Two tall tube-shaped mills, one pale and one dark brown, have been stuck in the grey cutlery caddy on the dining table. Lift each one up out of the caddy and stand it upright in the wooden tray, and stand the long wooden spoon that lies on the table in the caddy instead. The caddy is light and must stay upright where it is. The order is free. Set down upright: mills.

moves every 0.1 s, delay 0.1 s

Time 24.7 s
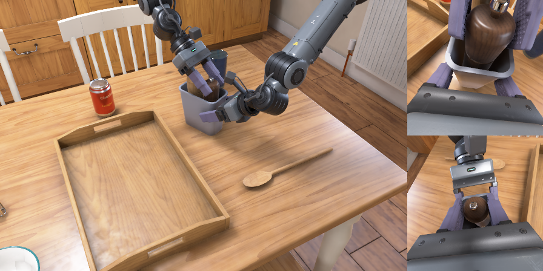C541 R506632452561565455438503421047e439543542 L503652455435555552562499578076e591567474

R494495505494501499500 L501503501
R501494511489501505500
R509495511490500509500 L504504499
R509497504496499507500
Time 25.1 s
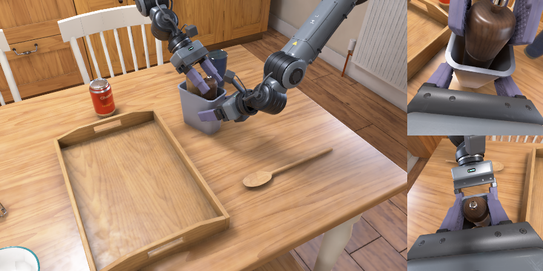C541 R505632455560561449437497422047e437544546 L503652456434554552563501578076e591567474

R504498495505498501500
R497499490511498495500
R490499489510500490500 L500501500
R490497494503501491500
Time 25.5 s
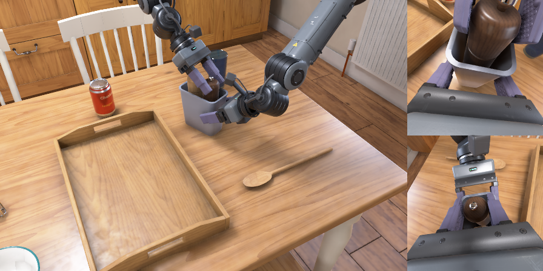C541 R506632453562565455439503421047e438543543 L504653454435555552561498579076e590568474

R494497503494502499500 L499502502
R502497509489502506500 L500504502
R509496511490500510500
R509496504496499508500 L503502498
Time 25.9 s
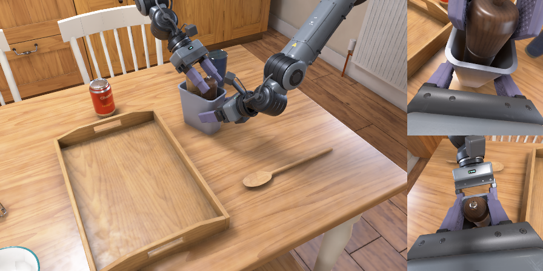C541 R505631455560562449437497422047e437544546 L503653455434554552563501578075e590568474

R504498494505499501500
R496498488510499494500
R489498488510500490500
R489498494503501492500 L497501502
